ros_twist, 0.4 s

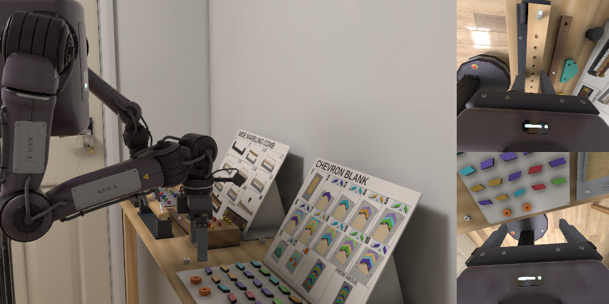R 361 -104 124, 0 0 -100, 0 -100 0, 110. L 284 512 73, 20 1 -98, 97 16 20, 29. Base. Camera 229 -1284 531, 16 97 -17, 99 -17 -1

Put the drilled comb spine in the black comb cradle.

right_twist: {linear: {x: -0.001, y: 0.000, z: 0.000}, angular: {x: 0.00, y: 0.00, z: 0.00}}
right_gripper: {position: 0.110}
left_twist: {linear: {x: -0.007, y: -0.001, z: -0.004}, angular: {x: 0.05, y: 0.02, z: 0.01}}
left_gripper: {position: 0.000}
cmd_vel: {linear: {x: 0.000, y: 0.000}, angular: {z: 0.000}}
